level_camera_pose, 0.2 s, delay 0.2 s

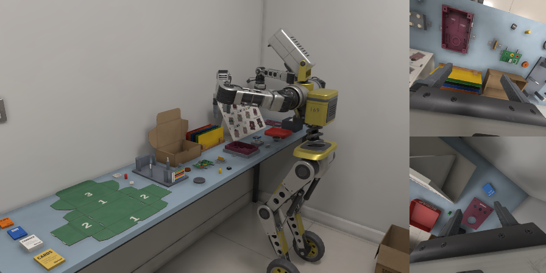R 402 544 2485, -3 100 -1, -15 0 99, 72. L 98 479 1820, 0 100 0, -62 0 -78, 110. Base. Camera 727, 0 32 95, 100 0 0
R600636871497600499485500599072 L525620705500600500438500422110 B500500500

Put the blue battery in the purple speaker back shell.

R600646878480597510545500589072
